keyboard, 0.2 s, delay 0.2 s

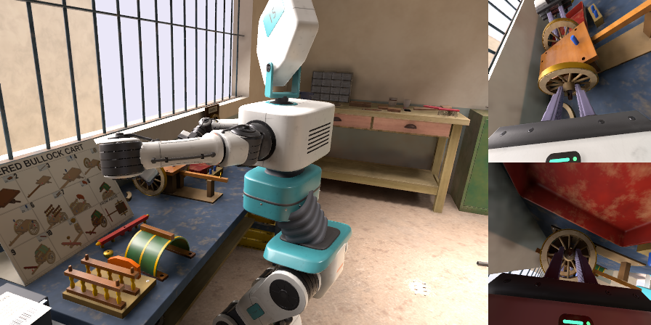R -272 458 1382, -42 49 -77, 91 26 -33, 29. L -343 454 1183, -8 61 79, 81 50 -31, 29. Base. Camera 1334, 1 31 95, 100 -4 0

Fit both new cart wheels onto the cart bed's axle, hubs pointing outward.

R> a1 s1 z15 L> f1 z15
